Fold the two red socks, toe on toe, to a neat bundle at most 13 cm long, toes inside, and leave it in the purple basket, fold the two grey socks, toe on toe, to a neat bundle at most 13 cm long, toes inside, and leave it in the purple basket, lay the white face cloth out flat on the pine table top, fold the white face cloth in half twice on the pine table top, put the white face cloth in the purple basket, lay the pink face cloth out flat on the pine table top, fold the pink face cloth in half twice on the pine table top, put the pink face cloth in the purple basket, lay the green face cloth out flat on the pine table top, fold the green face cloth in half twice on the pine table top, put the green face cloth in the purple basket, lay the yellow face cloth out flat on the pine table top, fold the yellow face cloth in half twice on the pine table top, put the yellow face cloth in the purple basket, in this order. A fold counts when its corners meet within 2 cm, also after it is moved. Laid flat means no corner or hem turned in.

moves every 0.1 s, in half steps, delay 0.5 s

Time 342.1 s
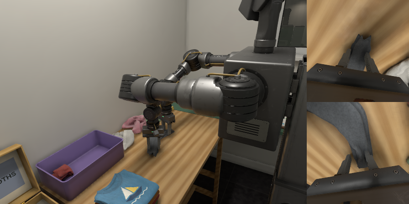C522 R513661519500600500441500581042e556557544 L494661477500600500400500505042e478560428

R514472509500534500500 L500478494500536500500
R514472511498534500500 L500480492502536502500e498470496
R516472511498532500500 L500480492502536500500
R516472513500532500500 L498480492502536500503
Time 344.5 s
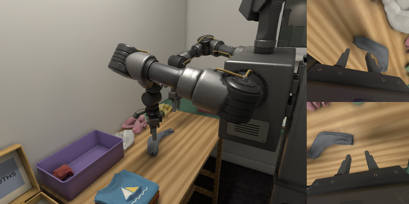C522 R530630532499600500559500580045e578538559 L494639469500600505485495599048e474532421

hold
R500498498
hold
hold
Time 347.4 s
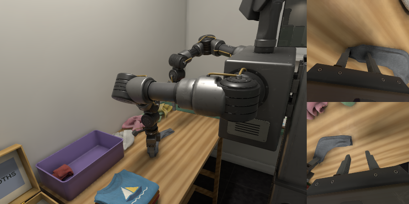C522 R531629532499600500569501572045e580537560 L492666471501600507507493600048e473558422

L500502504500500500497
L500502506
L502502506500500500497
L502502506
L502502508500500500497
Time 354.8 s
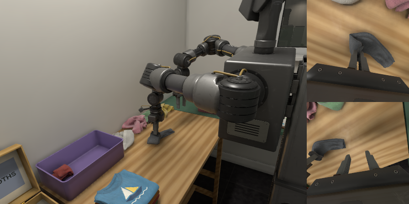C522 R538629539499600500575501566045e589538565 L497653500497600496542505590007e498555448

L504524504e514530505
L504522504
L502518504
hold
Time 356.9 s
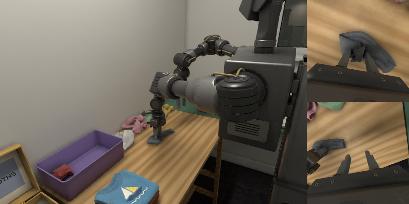C522 R538629539499600500575501566045e589538565 L499662504497600496545505589042e507565452

R477526481 L496460492500502500508
R481522483500502500500 L491460478500512500500
R481518483498502502500 L485458461500524498508
R483516483498502504500 L476458443500530498500
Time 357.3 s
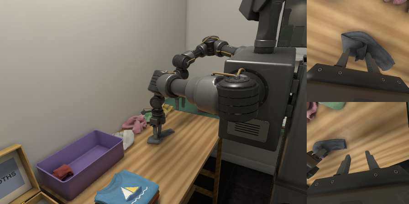C522 R536632538499600500575501566045e586540564 L499658504497600496545505589047e505563451

R481514483498502504500 L470456431500532496509
R483514485498502504500 L465456423502532496500
R483514485498502504500 L463456417502532496508
R485514485498502504500 L463456415500530498500
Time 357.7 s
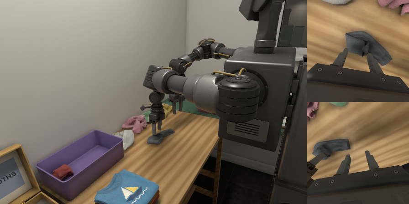C522 R532637534500600500576500565045e580543561 L498651502496600496547505588058e499556449

R485512485498502504500 L465458415500530498508
R486510488496502504500e492506494 L467460421500532498500
R488510488e492504496 L469464427500532496509e461460427
R490508490498502504500 L472470439500532496500e470464437
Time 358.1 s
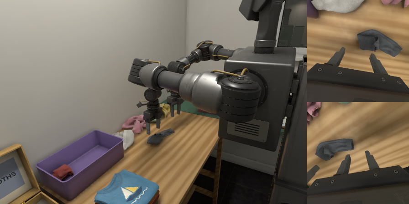C522 R528640531497600498577503564045e578546560 L493642490497600498565503576075e485547437

R490506494498502504500 L478476451500528498500
L489488470500518498500
R498502500
R500500500 L500500500500502500500
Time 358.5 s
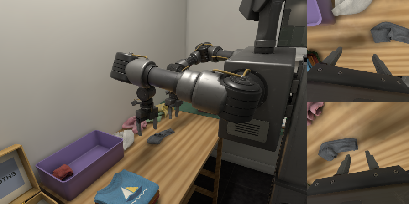C522 R525643529495600496578506563045e576548559 L485634473498600500579502561091e473538420

L500500502
hold
R496514498
R488538498500502500500
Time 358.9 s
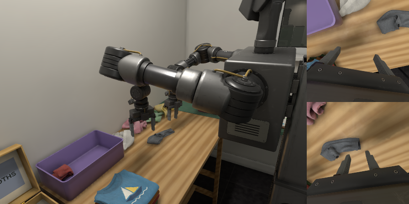C522 R523644527493600495578509562045e575549559 L481629463500600500589500545100e468533410

R482562497500504500503
R478574497500506500500
R482570499
R490552500
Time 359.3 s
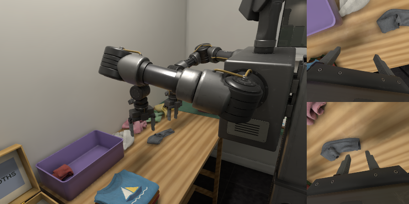C522 R523644527493600495578509562045e575550559 L481629463500600500590500544100e468532409

R498536500
R502528498
R502526498
R500522500
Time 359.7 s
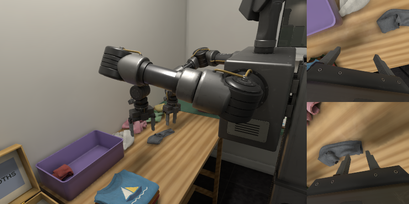C522 R520654527493600495580509560048e572557557 L481629463500600500590500544100e468532410

R498514500
R500506500
hold
hold
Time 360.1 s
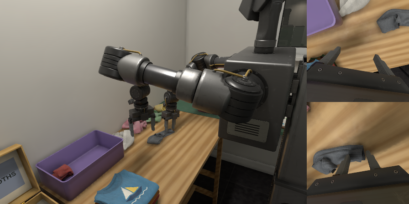C522 R519663527493600495580509559048e570563555 L481629463500600500590500544100e468532410

hold
R500502498500500500497
R498502498
R496502496
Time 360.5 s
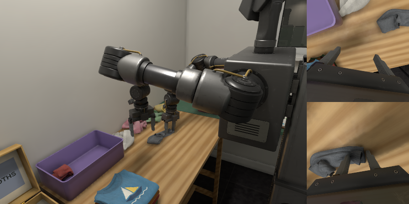C522 R519666527492600495580509559048e570565554 L481629463500600500590500544100e468532410

R496502496500500498497
R494502496
R494502496500500498497
R494502494
R494502494500500500497
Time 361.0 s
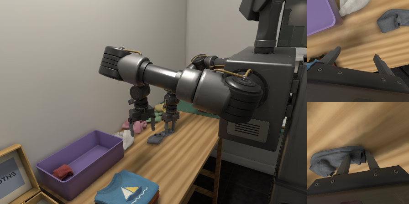C522 R518666526492600495580509559045e570565554 L481629463500600500590500544100e468532410

R492502494
R492502494500500500497
R494502494
R494502496500500500497
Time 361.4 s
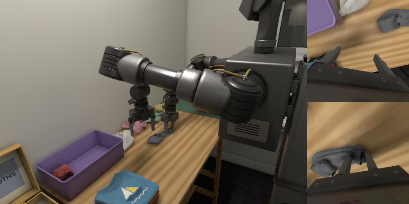C522 R517666526493600495580509559039e569565553 L481629463500600500590500544100e468532410

R496502496
R496502496500500500497e490496494
hold
R500502500500500498497
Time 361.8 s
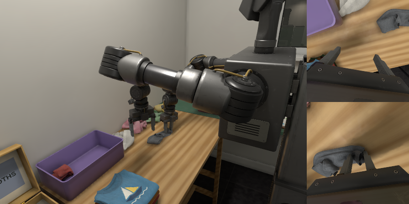C522 R516666524493600494580509559033e568565553 L481629463500600500590500544100e468532410

R500502500
R500502500500500500497
hold
R502502500502500500497
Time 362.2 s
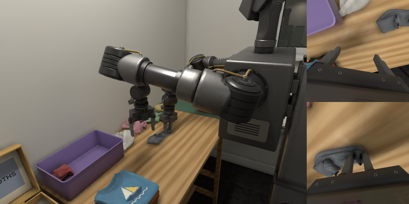C522 R515666524492600494580509559027e567565552 L481629463500600500590500544100e468532410

hold
R502504502500500498497
hold
R502504502500500500497
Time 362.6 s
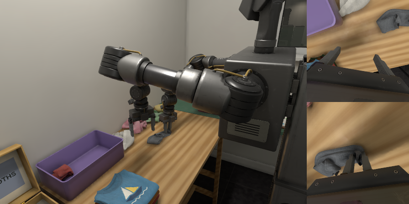C522 R515666524493600494580509559021e566565551 L481629463500600500590500544100e468532410

hold
R502504500500500500497
hold
R500504500500502498497
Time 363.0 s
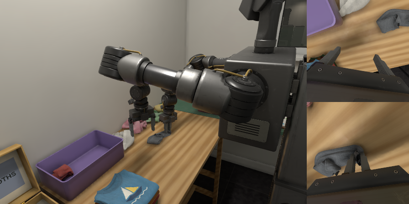C522 R515666524493600495580509559016e566565551 L481629463500600500590500544100e468532410

hold
hold
R502504500
hold
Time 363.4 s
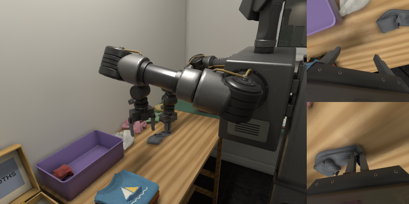C522 R515666524492600494580510559012e566565552 L481629463500600500590500544100e468532410

hold
R500496500502500498500
R500488500504500494500
R496480498506500492497
R494474496506500492500
R494470496506500494500
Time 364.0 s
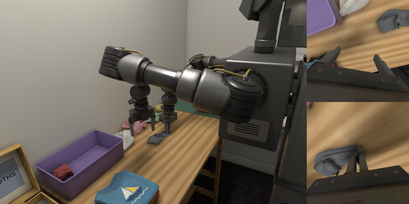C522 R515666524493600494580509559009e566565551 L481629463500600500590500544100e468532410

R496470496506498494500
R494472496506498492500
R492474494504498490500
R486476489504498490507
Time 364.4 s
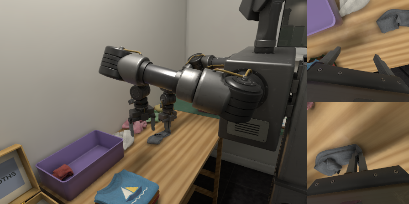C522 R514663523496600497581505559006e564563550 L481629463500600500590500544100e468532410

R484474489506498492500
R486476489506498492500
R488476490506498492500
R490480492506498492500e469478469
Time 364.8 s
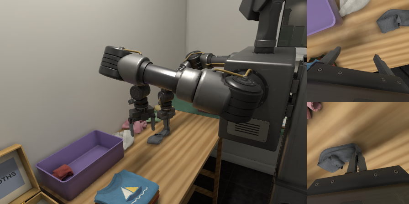C522 R513657523501600501580499560006e560559547 L481629463500600500590500544100e468532410

R492484494506498492500e473478469
R496492496504498494500e481488479
Re490496492
R500500500
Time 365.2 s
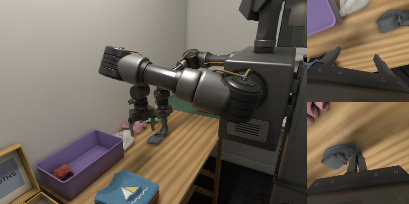C522 R511653521507600505579492561006e554556542 L481629463500600500590500544100e468532410

hold
hold
hold
R494496494500494500500
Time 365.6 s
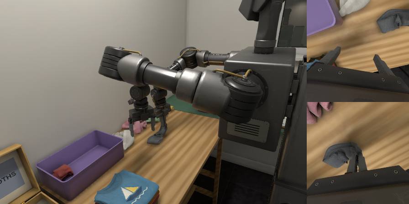C522 R509650519511599508578486561006e550552536 L481629463500600500590500544100e468532410

R486492489502486500500
R479490483502482498500
R477488477502482498500
R475488475502484500500
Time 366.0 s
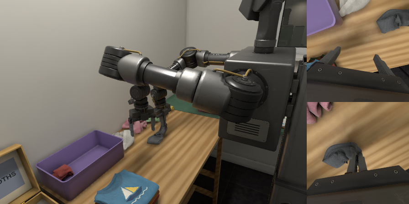C522 R509650519511599508578486561006e549552536 L481629463500600500590500544100e468532410

R477490475502482500500
R479496477502482498500
R483502475504480496500
R485506475506480496500
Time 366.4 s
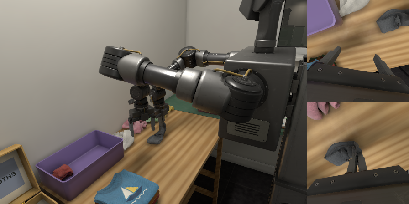C522 R506649517511599510572485568006e547551533 L481629463500600500590500544100e468532410

R487508476508480496500
R487508478506480496500
R489510478506480496500
R491516480504484496500
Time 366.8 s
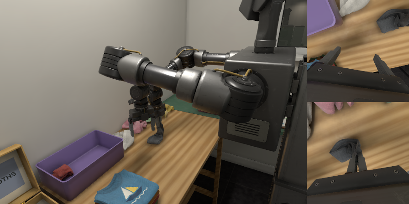C522 R502647512510599513563484576006e543550527 L481629463500600500590500544100e468532410

R493522482504490498500
R493526484502492498500
R493526484502492500500
R495524486502494500500
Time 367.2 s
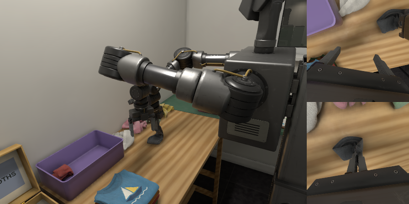C522 R499649508511598518552478583006e539550519 L481629463500600500590500544100e468532410

R496520488502494500500
R498512494
hold
hold
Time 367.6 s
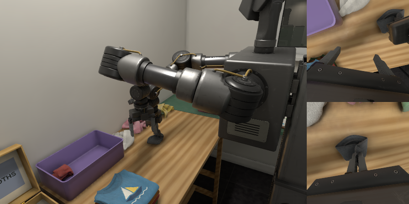C522 R497653504511597522545476586006e536553512 L481629463500600500590500544100e468532410

hold
R500504498498500500500
R498510498496502502500
R498516496494502502500
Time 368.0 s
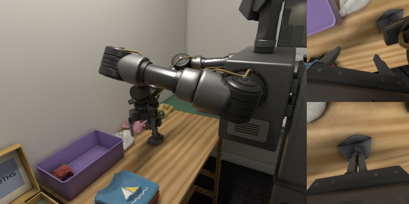C522 R497657502511597523542475587006e535557509 L481629463500600500590500544100e468532410

R498516498492502504510
R498510496488502506508
R498502496484502509522
R498498494480502511500
R498498494478502511515
